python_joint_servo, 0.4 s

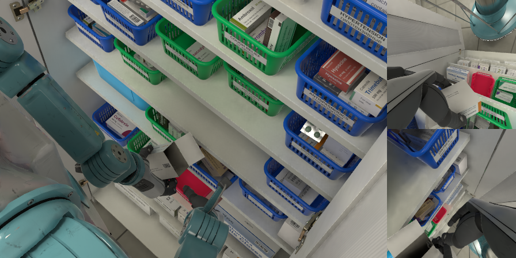R joints -6 14 -25 81 25 -41 109, 347 -100 998, 30 84 -46, 24 -53 -81, 10, tips 15 30 124, 15 64 126, 7 44 74. L joints 36 3 -108 64 -3 -50 -12, 354 7 983, 75 36 -56, 9 78 61, 63, tips 15 -6 124, 21 -84 125, 5 -85 125. Torso joints 686. Camera 19 -347 1956, 40 32 -86, 67 -74 4
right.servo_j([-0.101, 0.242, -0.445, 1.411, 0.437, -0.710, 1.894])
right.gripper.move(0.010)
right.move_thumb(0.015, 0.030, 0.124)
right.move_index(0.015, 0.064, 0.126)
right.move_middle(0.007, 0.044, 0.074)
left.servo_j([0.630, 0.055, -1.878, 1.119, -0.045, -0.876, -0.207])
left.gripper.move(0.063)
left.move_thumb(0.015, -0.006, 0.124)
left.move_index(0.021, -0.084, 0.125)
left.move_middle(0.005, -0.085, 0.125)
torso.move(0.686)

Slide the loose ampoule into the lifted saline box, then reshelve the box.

right.gripper.move(0.009)
right.move_thumb(0.015, 0.029, 0.124)
left.servo_j([0.611, 0.074, -1.874, 1.125, -0.158, -0.878, -0.131])
left.gripper.move(0.048)
left.move_thumb(0.015, -0.013, 0.124)
left.move_index(0.021, -0.079, 0.125)
left.move_middle(0.005, -0.083, 0.125)
